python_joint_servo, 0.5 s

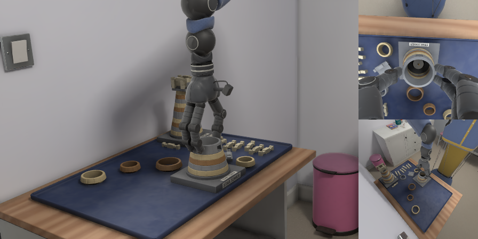R joints 102 26 -115 116 -68 1 92, 641 -60 119, 0 0 -100, 6 100 0, 74, tips 0 -49 177, 15 48 178, -15 48 178. Torso joints 703. Base. Camera -23 945 515, 58 -77 -27, -81 -58 -7
arm.servo_j([1.780, 0.449, -2.008, 2.030, -1.186, 0.019, 1.599])
arm.gripper.move(0.074)
arm.move_thumb(0.000, -0.049, 0.177)
arm.move_index(0.015, 0.048, 0.178)
arm.move_middle(-0.015, 0.048, 0.178)
torso.move(0.703)
base.move(0.000, 0.000, 0.000)

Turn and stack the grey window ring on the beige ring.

arm.servo_j([1.782, 0.449, -2.008, 2.031, -1.187, 0.020, 1.601])
arm.gripper.move(0.084)
arm.move_thumb(0.000, -0.055, 0.177)
arm.move_index(0.015, 0.053, 0.178)
arm.move_middle(-0.015, 0.053, 0.178)
